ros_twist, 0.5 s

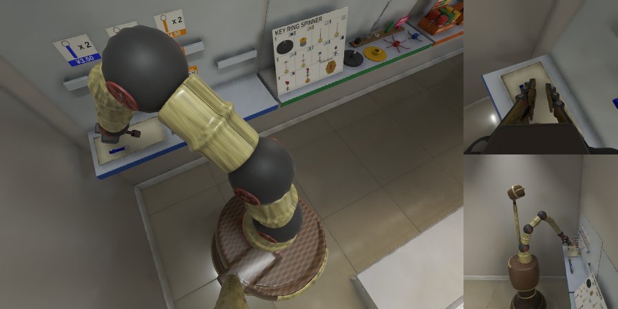R 693 280 96, 59 25 -77, 72 -60 35, 22. Base. Camera 27 155 826, 36 -28 -89, -61 -79 0

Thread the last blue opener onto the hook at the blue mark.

twist: {linear: {x: -0.014, y: 0.034, z: -0.043}, angular: {x: -0.55, y: 0.90, z: 0.42}}
gripper: {position: 0.022}
cmd_vel: {linear: {x: 0.000, y: 0.000}, angular: {z: 0.000}}
